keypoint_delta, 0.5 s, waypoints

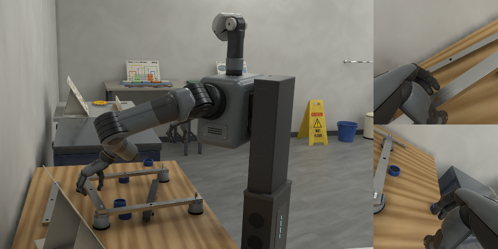R -33 546 2070, 0 100 0, -97 0 24, 44, tips 17 17 123, 26 77 124, 6 77 124, -15 77 121. L -367 635 1600, -2 100 9, 92 -2 39, 44, tips 17 -17 123, 26 -77 124, 6 -77 124, -15 -77 121. Base. Camera 712, 1 22 98, 100 -3 0

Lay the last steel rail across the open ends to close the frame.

R500500500496500501504500499t500500500i500500500m500500500r500500500 L464466505507501499494501499t500503500i500497500m500497500r500497500 B500500500
